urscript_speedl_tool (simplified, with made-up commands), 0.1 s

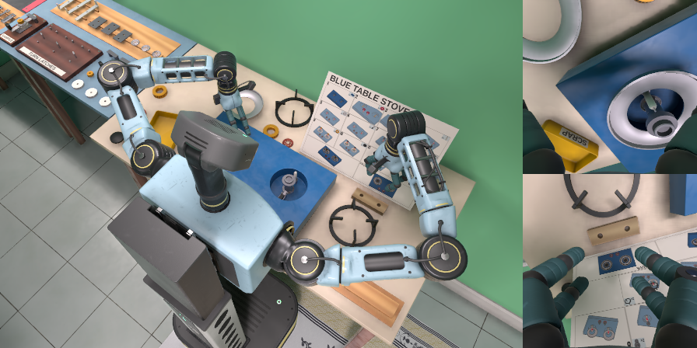R 312 955 580, 0 100 0, -63 0 78, 50, tips 19 -33 131, 19 33 131, -19 33 131, -19 -33 131. L -131 1019 857, -1 100 -1, 44 -1 -90, 112, tips 18 95 113, 19 -95 113, -19 -94 113, -19 95 113. Base. Camera 1120, -3 85 53, 100 3 0

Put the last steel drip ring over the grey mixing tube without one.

right: speedl(in_tool([0.000, 0.000, 0.000, 0.00, 0.00, 0.00]), a=5)
right: rq_move(142)
right: set_thumb([0.000, 0.000, 0.000])
right: set_index([0.000, 0.000, 0.000])
right: set_middle([0.000, 0.000, 0.000])
right: set_ring([0.000, 0.000, 0.000])
left: speedl(in_tool([0.149, -0.181, 0.043, -0.01, -0.01, -0.14]), a=5)
left: rq_move(0)
left: set_thumb([0.000, 0.000, 0.000])
left: set_index([0.000, 0.000, 0.000])
left: set_middle([0.000, 0.000, 0.000])
left: set_ring([0.000, 0.000, 0.000])
set_base([0.000, 0.000, 0.00])
